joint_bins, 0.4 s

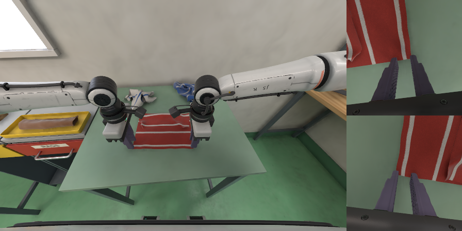R joints 103 27 -111 111 -84 72 -10, 392 -85 879, 0 0 -100, 100 2 0, 24. L joints 94 46 -101 119 88 -81 -17, 388 175 879, 0 0 -100, -100 -1 0, 25. Torso joints 347. Base. Head 0 48. Camera 149 0 1314, 67 0 -74, 0 -100 0

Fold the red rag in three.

122 127 124 126 121 124 129 41 121 127 125 125 121 133 127 42 128 128 128 128 128 128
